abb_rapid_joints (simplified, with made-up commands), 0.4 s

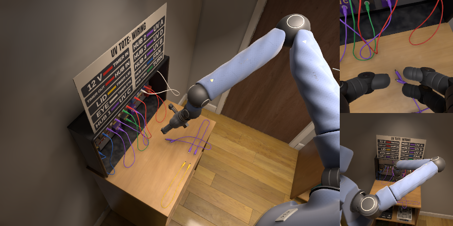R joints 113 34 -125 122 -58 -19 -99, 744 -151 168, 41 2 -91, 3 -100 -1, 19, tips 0 -22 158, 15 20 160, -15 21 160. Torso joints 777. Base. Camera 311 341 1132, 41 -45 -79, -68 -73 7
MoveAbsJ [112.9,34.3,-124.9,122.1,-58.0,-19.4,-98.9], v10, fine, tool0;
g_MoveTo 19.2;
Set_thumb [0.0,-21.5,158.5];
Set_index [15.2,19.9,160.3];
Set_middle [-15.2,20.5,160.2];
Set_torso [776.6];
Set_base [0.0,0.0,0.0];

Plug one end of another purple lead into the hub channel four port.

MoveAbsJ [113.5,33.0,-126.1,122.8,-59.0,-18.4,-110.6], v40, fine, tool0;
g_MoveTo 19.8;
Set_thumb [0.0,-21.4,158.5];
Set_index [15.2,19.5,160.3];
Set_middle [-15.2,21.3,160.4];
Set_base [0.1,0.0,0.0];
